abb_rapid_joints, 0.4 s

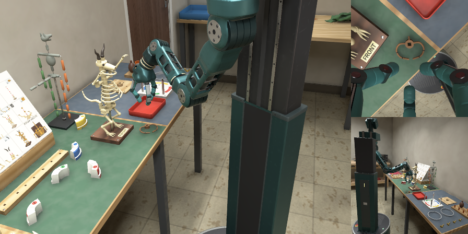R joints 101 31 87 31 -90 138, 41 -501 931, 2 -1 -100, -64 77 -2, 36, tips 0 -27 152, 23 13 152, -23 13 152. Torso joints 704. Base. Camera 762 598 1592, -54 -68 -50, -76 64 -4
MoveAbsJ [101.3,31.3,87.4,31.1,-90.4,137.5], vmax, fine, tool0;
g_MoveTo 36.3;
Set_thumb [0.0,-26.7,152.5];
Set_index [22.7,13.1,152.4];
Set_middle [-22.8,13.2,152.0];
Set_torso [704.1];
Set_base [0.0,0.0,0.0];

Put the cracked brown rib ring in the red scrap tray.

MoveAbsJ [101.0,32.0,69.9,32.5,-78.5,125.2], vmax, fine, tool0;
g_MoveTo 36.7;
Set_thumb [0.0,-26.8,151.9];
Set_index [23.3,13.6,152.0];
Set_middle [-22.8,13.9,152.1];
